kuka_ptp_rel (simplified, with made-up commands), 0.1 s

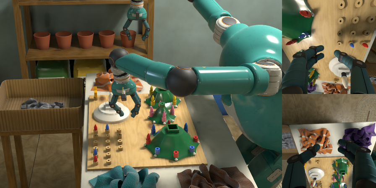R joints 120 105 -78 100 107 -98 -157, 462 -443 964, 0 0 -100, -100 -1 0, 47, tips 0 -32 145, 12 32 147, -12 31 147. L joints 122 53 -85 86 -70 84 52, 541 84 863, -12 -9 -99, 99 -11 -11, 26, tips 0 22 145, 12 -21 147, -12 -20 147. Torso joints 358. Base. Camera 631 1543 1714, -9 -88 -47, -100 9 1

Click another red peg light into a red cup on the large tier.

R: GRIP(46.8)
L: PTP_REL {A1 -0.35, A2 -2.39, A3 0.18, A4 -6.22, A5 0.06, A6 0.05, A7 -0.48}
L: GRIP(25.7)
